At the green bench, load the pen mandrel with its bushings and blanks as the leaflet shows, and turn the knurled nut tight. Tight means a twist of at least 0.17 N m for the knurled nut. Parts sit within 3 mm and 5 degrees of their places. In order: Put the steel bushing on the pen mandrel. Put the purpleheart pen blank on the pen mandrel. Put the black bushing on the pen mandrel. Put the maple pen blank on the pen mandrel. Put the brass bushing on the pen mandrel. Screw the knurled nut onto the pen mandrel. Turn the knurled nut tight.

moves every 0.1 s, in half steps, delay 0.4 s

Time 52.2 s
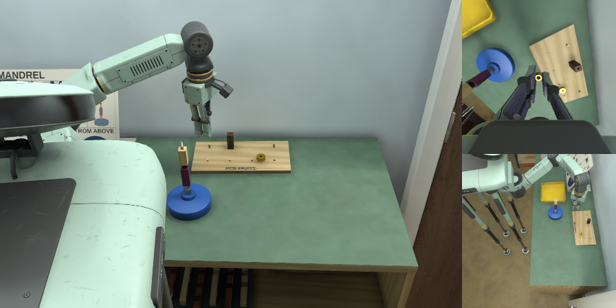C537 R476669501500600501543499590011e394636474

R472454422497470500500e475482474
R475472430499476501500e474480470
R481486444499484501500
R491496469497492500500
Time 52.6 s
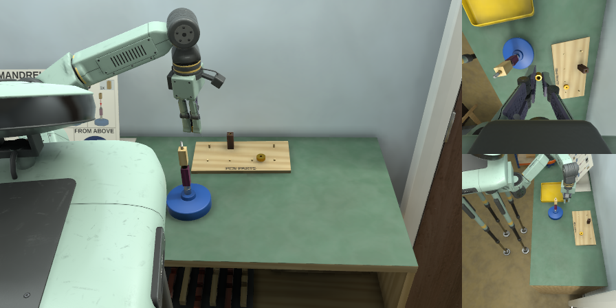C537 R470655485500600501521499598011e388627466

hold
hold
R501500501500500500500
R500502500
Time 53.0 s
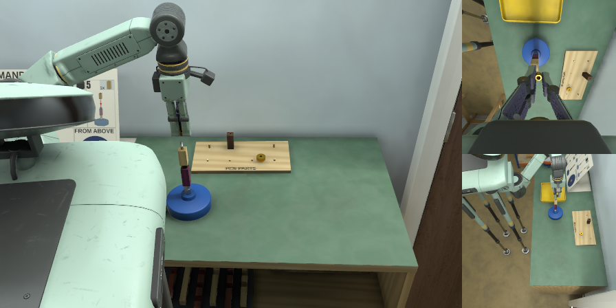C537 R465648470500600501503499600011e383623460

R500512500503500500500
R500520500506500500500
R500520500506500500500
R499516499506500500500
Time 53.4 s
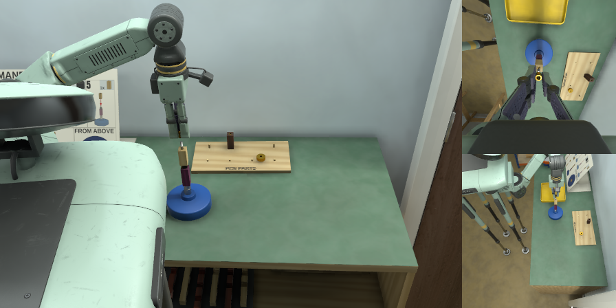C537 R465648469500600500502500600011e383623460

R500516497506500500500
R500516497506500500500
R500512497
R500508497
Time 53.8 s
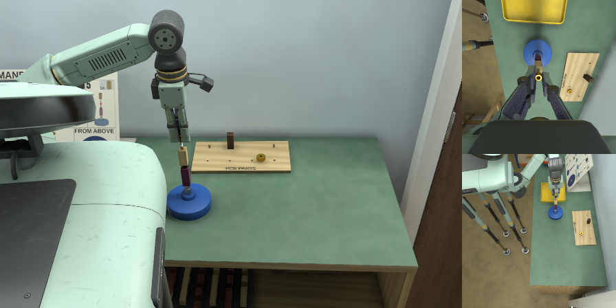C537 R465651469500600503502497600011e382624460

R500508500494500500500
R500508503490500499500
R500504503492500500500
hold
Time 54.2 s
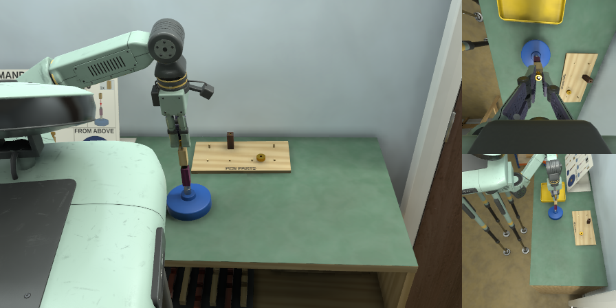C537 R465654469500600507502493600011e380624460

hold
hold
R500504500
R500508500497500500514
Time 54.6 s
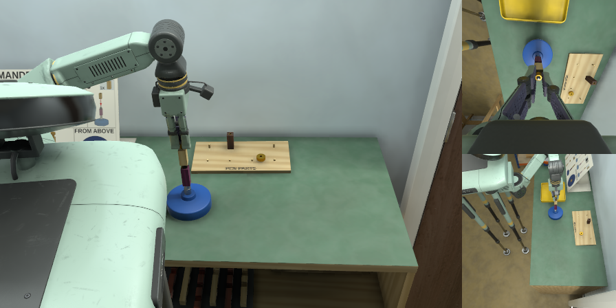C537 R465656469500600502502498600011e381626461

R500508500
hold
hold
hold
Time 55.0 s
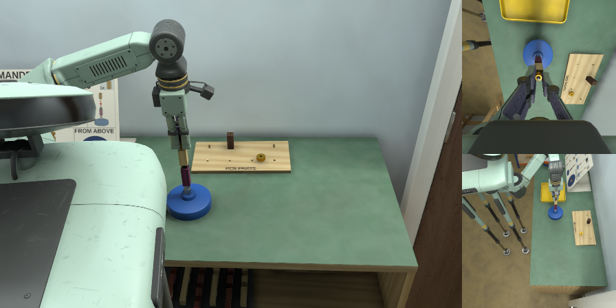C537 R465656469500600502502498600011e381626461

hold
R535496500500498500500e538506527
R571494504500494500500e572500540
R592506516500490500500e589506548
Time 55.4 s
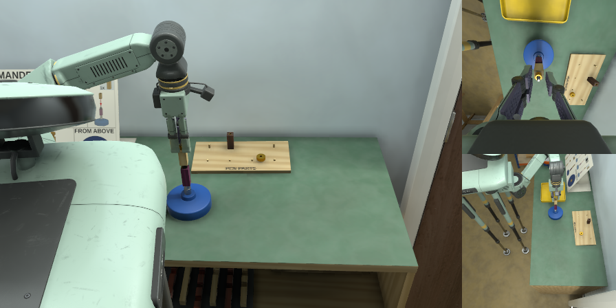C537 R465657469500600500502500600025e381627461

R589522531500484500512e585516544
R579540547499482499500e573520536
R570550557501482499500e556516525
R560556562501482499500
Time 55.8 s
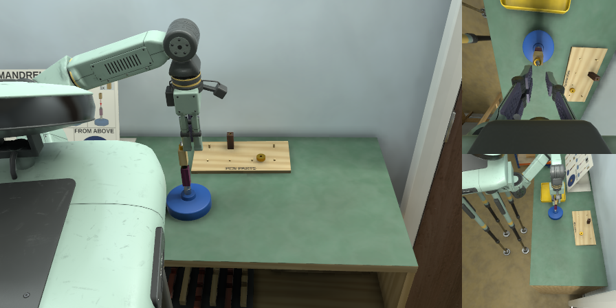C537 R474656470500600500499500600025e388627466

R553560564501480499500
R550562566501480499500
R549560568501482499500
R547562567501482499500
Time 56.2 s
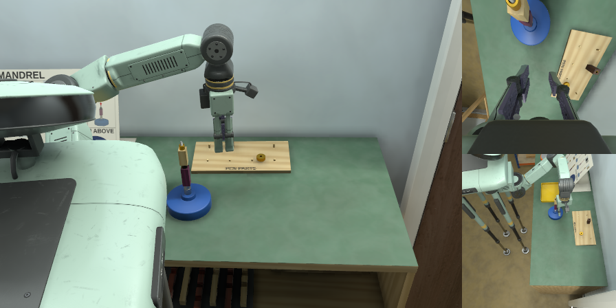C537 R490664480499600500486500599037e404630473

R549562565501482499500
R549562565501482499500
R546558562504482498500
R537548554504486498500
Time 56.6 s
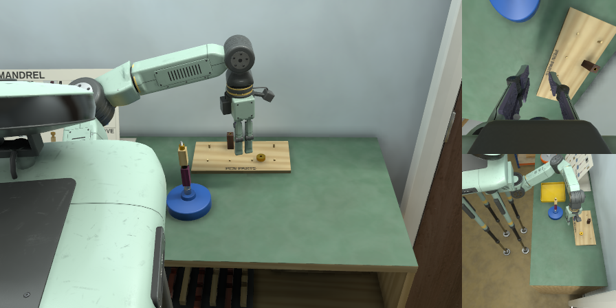C537 R501677494499600499473501596037e414635478

R528534540501490499500
R513518521
hold
hold
